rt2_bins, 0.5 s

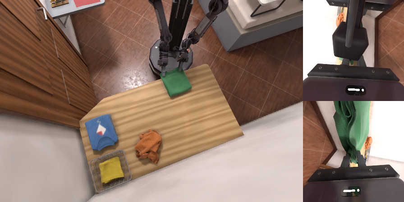R 511 -93 9, 94 8 -32, 31 15 94, 20. L 455 29 7, 95 -14 -29, -31 -15 -94, 19. Base. Camera 1040 -138 1159, -26 -2 -96, -11 99 1

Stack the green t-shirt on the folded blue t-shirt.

0 128 128 128 128 128 128 239 128 128 128 128 128 128 238 128 128 128
